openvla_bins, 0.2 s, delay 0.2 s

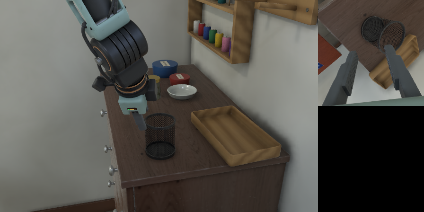R -35 30 738, 14 57 81, 6 -82 57, 40. Camera 487, -1 -90 -43

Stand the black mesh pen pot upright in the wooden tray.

133 128 135 104 113 101 127
